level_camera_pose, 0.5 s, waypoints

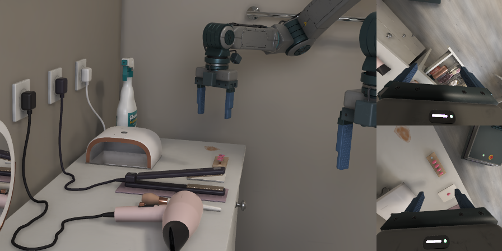R 89 336 1710, 0 100 0, 82 0 -58, 78. L 303 266 938, 0 100 0, 61 0 -80, 110. Camera 499, 1 22 98, 100 -5 0
R522584677500600500582500442078 L576566484500600500561500420110

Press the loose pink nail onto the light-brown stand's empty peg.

R519604658500600500598500480036
